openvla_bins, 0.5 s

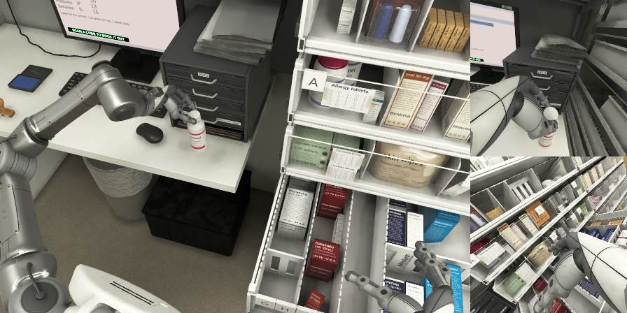R 238 167 611, -29 -45 84, 95 -24 20, 104, tips 9 -10 133, 25 112 135, 7 113 135, -11 113 131. L -116 -116 1086, 68 49 54, -1 75 -66, 15, tips 15 -29 134, 16 -72 135, 7 -49 67, -11 -46 60. Camera 941, 0 -63 -78

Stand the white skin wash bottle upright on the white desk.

128 128 128 128 128 128 255 128 128 128 128 128 128 128 128 128 128 128 128 120 140 203 127 125 123 0 128 128 128 128 128 128 128 128 128 128 128 128
